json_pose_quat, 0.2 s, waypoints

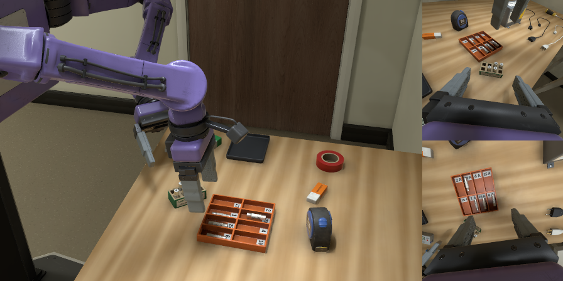R 592 -49 916, 14 2 -99, 14 -99 0, 80. L 464 86 877, 63 -56 -54, -66 -75 0, 94. Camera 877 -688 1486, -32 77 -55, 93 38 -1
{"right": {"position": [0.592, -0.049, 0.916], "rotation": [0.004, -0.995, -0.068, -0.073], "gripper": 0.080}, "left": {"position": [0.464, 0.086, 0.877], "rotation": [0.168, 0.821, -0.311, 0.448], "gripper": 0.094}}

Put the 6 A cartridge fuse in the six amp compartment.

{"right": {"position": [0.590, -0.049, 0.918], "rotation": [0.004, -0.995, -0.068, -0.070]}, "left": {"position": [0.457, 0.091, 0.891], "rotation": [0.168, 0.821, -0.312, 0.447]}}
